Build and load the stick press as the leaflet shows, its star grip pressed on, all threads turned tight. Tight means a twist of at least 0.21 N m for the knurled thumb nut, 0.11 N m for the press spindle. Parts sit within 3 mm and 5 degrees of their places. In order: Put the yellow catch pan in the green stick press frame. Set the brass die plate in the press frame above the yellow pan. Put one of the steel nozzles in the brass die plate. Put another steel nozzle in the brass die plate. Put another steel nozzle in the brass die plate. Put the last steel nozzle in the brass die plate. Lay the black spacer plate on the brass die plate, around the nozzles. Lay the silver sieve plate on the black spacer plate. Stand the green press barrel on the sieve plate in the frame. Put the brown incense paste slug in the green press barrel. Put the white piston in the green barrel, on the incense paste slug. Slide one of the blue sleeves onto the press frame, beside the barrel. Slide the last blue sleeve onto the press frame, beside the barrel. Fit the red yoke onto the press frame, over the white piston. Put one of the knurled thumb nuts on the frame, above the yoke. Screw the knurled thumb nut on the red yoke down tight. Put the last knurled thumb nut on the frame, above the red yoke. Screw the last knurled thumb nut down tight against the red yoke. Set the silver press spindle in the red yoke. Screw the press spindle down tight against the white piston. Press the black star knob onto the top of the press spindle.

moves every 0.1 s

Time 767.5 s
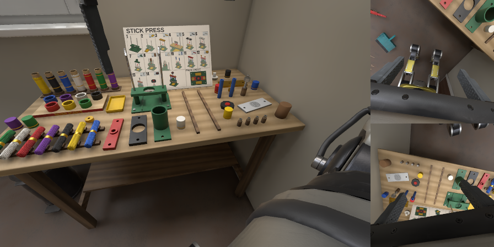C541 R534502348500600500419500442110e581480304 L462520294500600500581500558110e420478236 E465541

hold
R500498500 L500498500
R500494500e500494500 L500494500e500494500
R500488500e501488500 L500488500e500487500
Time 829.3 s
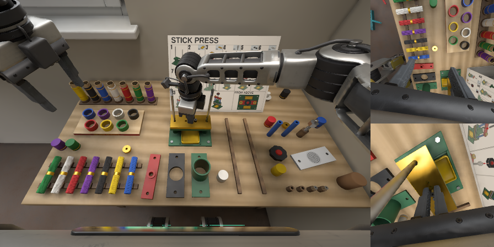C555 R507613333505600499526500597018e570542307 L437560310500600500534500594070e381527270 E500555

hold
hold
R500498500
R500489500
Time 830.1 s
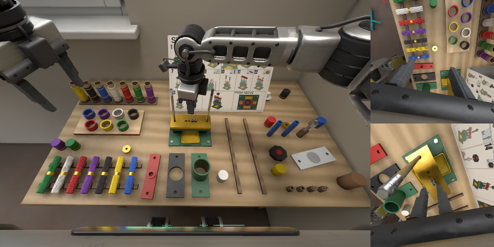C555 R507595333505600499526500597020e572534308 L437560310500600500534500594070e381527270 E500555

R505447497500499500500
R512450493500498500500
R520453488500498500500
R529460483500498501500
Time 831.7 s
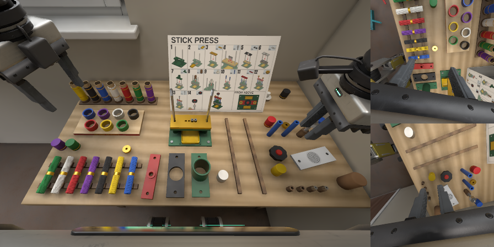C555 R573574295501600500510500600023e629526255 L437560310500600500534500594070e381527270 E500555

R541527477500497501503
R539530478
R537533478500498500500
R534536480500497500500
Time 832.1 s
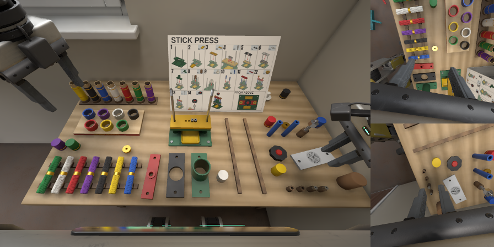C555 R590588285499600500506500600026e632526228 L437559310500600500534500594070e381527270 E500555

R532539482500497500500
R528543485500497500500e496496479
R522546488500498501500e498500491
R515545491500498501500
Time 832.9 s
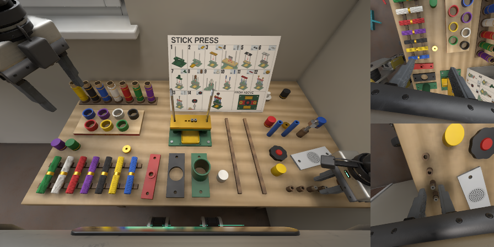C555 R603621277498600500501500600026e631525223 L437559310500600500534500594070e381527270 E500555

hold
hold
R500507500
R500515501
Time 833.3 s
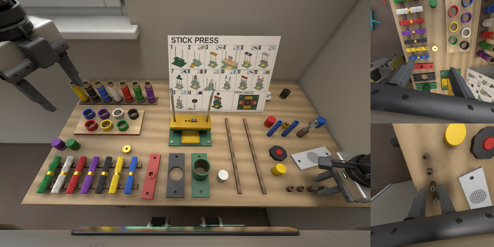C555 R603623278498600500501500600026e631526225 L437559310500600500534500594070e381527270 E500555

R500517501
R499514500
R500508499
hold
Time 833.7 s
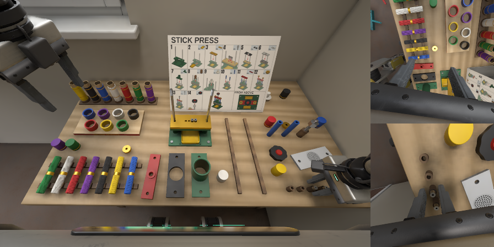C555 R603628277498600500501500600026e632527229 L437559310500600500534500594070e381527270 E500555

R500500500
R500500500500500500475
hold
hold
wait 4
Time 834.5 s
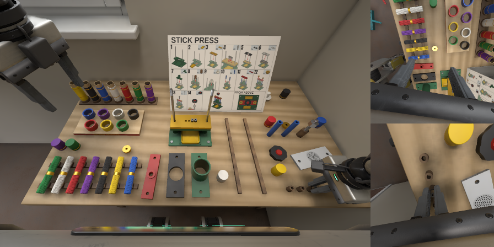C555 R603628277498600500501500600010e632527229 L437559310500600500534500594070e381527270 E500555

hold
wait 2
R500489500
R499477501
R493466504
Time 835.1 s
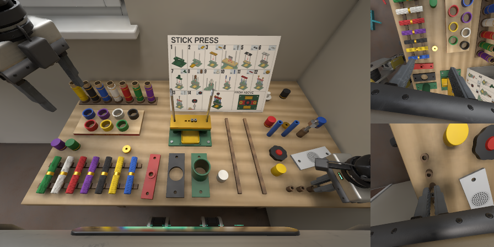C555 R603623278498600500501500600010e631526226 L436559310500600500534500594070e381527270 E500555

R487460507500501500500e498499487
R479459512500502500500e499503497
R471461516500503500500
R465465519499503500500
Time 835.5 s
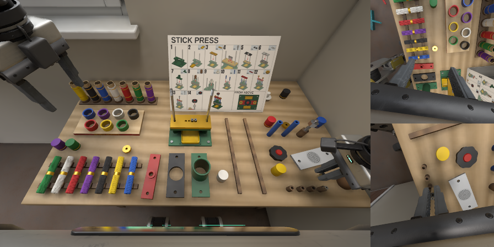C555 R594605283499600501504499600010e631526225 L436559310500600500534500594070e381527270 E500555

R461469522499503501500
R460473523500503501500
R459475523500503500500
R458477524500503500500
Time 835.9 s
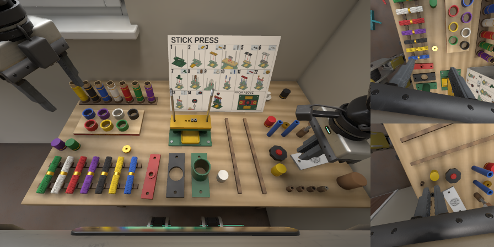C555 R577592292498600500508500600010e631529245 L437559310500600500534500594070e381527270 E500555

R458479524500503500500e487497559
R457481524500503500500e481495558
R456483525500504500500e476495557
R455485525500504501500e470493552
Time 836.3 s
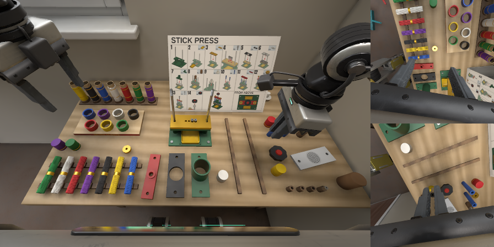C555 R557584303499600500513501599010e623527271 L437560310500600500534500594070e381527270 E500555

R455486525501503501500
R455488525501503500500
R454490526500503500500
R454493526500503501500
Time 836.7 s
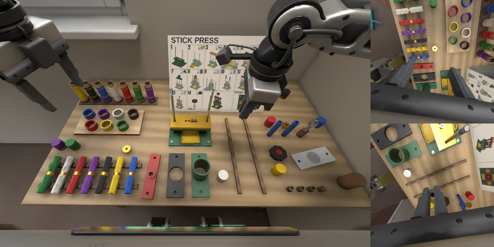C555 R537578314499600500518500598010e606525292 L437560310500600500534500594070e381527270 E500555

R454496526501503501500
R454500526501503500500
R454505526501502500500
R458514525501502501500
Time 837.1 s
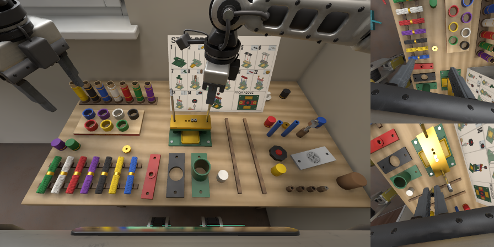C555 R517578326499600500523500597010e586525304 L437560310500600500534500594070e381527270 E500555

R463523522501502501500
R473533515500502500500
R484540510500502500500
R494542505
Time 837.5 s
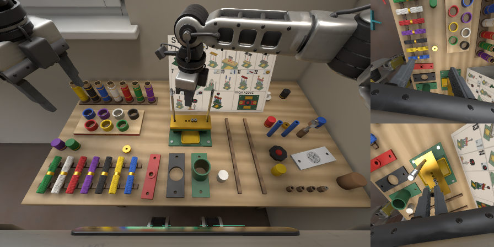C555 R504591333499600500526501597010e572531308 L437560310500600500534500594070e381527270 E500555

R499541501
R500532500
R500521500
R501510500
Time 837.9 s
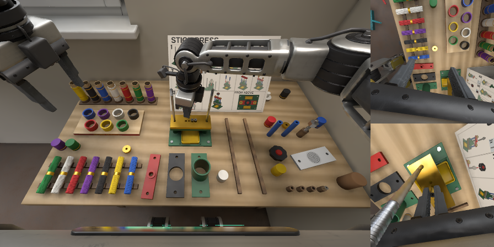C555 R503605333498600500526500596010e571539308 L437560310500600500534500594070e381527270 E500555

R501503500
hold
hold
R500500500
R500502500
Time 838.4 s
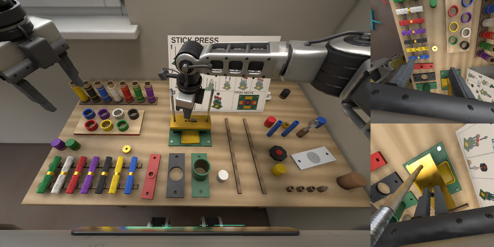C555 R504606333498600500526500597010e571539308 L437560310500600500534500594070e381527270 E500555

R500504500
R500505500
R500505500e500499500
R500506500
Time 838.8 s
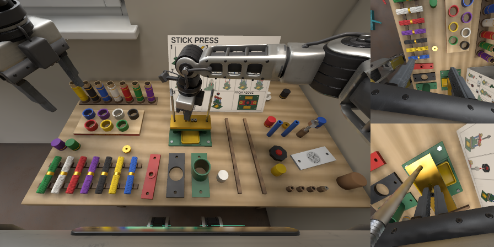C555 R504608333498600500526500597010e571540308 L437560310500600500534500594070e381527270 E500555

R500505500
R500505500
R500505500
R500505500
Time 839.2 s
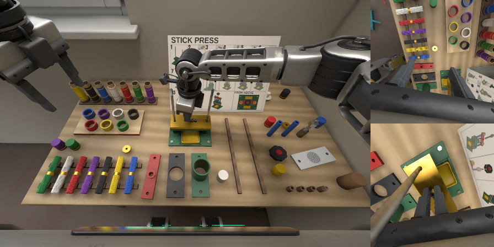C555 R504611333498600500526500597010e570540308 L437560310500600500534500594070e381527270 E500555

R500505500
R501505500
R501505500
hold
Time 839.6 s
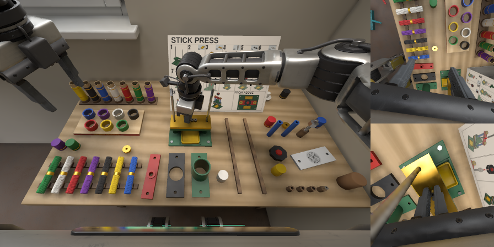C555 R504613333498600500526500597010e570542307 L437560310500600500534500594070e381527270 E500555

R500501500
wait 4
R500501499
hold
hold
R500501500
hold
R500501500500500500510
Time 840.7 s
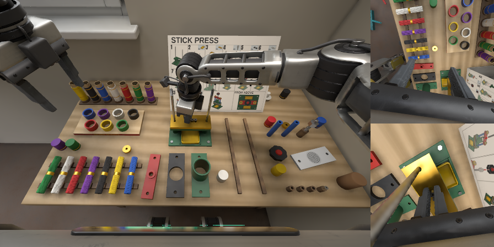C555 R504613333498600500526500597010e570542307 L437560310500600500534500594070e381527270 E500555

hold
hold
hold
R500498500
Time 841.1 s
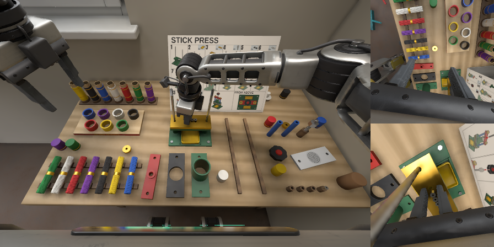C555 R504613333498600500526500597020e570542307 L437560310500600500534500594070e381527270 E500555

R500490500
R500479500
R500465500
R500455501
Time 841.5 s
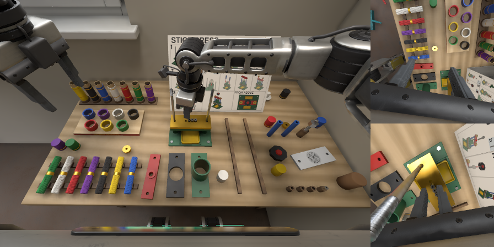C555 R504601333498600500526500597020e571537308 L437560310500600500534500594070e381527270 E500555

R501450499
R504450498500499500500
R511452494500498501500
R520455489500498501500
